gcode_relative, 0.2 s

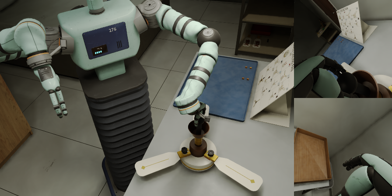R 472 -241 1410, 0 0 -100, 100 0 0, 81, tips 13 -10 103, 18 89 104, 3 90 105. L 446 242 1074, 0 0 -100, 63 -78 0, 49, tips 13 -9 104, 18 -70 106, 3 -70 106. Base. Camera 1129 -182 1938, -71 22 -67, 38 92 -10

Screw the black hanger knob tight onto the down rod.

T2 G91 G1 X0.2 Y-0.2 Z0.9 A0.3 B-0.1 C23.9 S48.8
